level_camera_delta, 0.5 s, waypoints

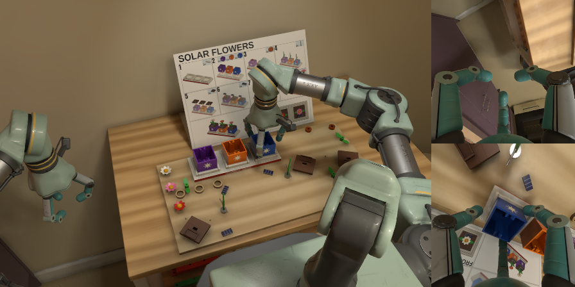R 118 779 745, 3 100 1, -97 3 -26, 79, tips 0 -48 146, 41 23 147, -41 23 146. L -365 700 477, 0 100 0, 91 0 42, 42, tips 0 29 132, 25 -14 132, -25 -14 132. Base. Camera 847, -2 73 69, 100 3 0

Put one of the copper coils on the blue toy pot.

R539463521498455500473t500514488i487493487m513493487 L500500500500500500501t500500499i500500500m500500500 B500500500
